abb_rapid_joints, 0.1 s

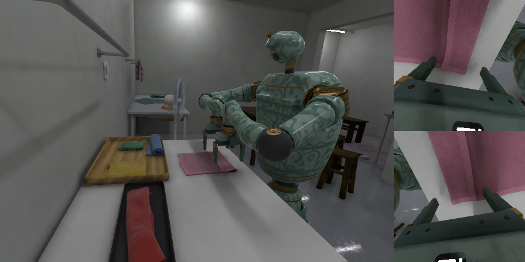R joints 82 32 -85 125 117 -115 39, 357 -92 47, -5 2 -100, 100 0 -5, 106. L joints 77 27 -80 122 119 -124 46, 353 68 46, -6 -1 -100, -100 -1 6, 106. Torso joints 297. Base. Camera 686 835 386, -23 -94 -26, -97 22 6
T_ROB_R: MoveAbsJ [82.0,32.4,-84.8,124.8,116.7,-114.7,39.3], vmax, fine, tool0;
T_ROB_R: g_MoveTo 106.3;
T_ROB_L: MoveAbsJ [76.7,26.6,-79.8,122.1,119.3,-123.6,46.2], vmax, fine, tool0;
T_ROB_L: g_MoveTo 105.5;
Set_torso [297.4];
Set_base [0.0,0.0,0.0];

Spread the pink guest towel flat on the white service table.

T_ROB_R: MoveAbsJ [81.8,32.2,-86.4,128.6,113.0,-114.9,43.1], vmax, fine, tool0;
T_ROB_L: MoveAbsJ [76.4,26.9,-81.3,126.3,115.7,-123.5,49.8], vmax, fine, tool0;
Set_base [-0.1,0.0,0.0];
